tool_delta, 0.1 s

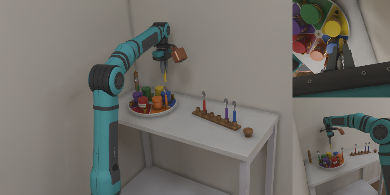R 31 649 1721, 0 100 -1, 78 0 62, 10. Base. Camera 1690, -5 42 91, 99 11 0

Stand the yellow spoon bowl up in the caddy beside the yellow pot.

R557502515500501501490 B500500500
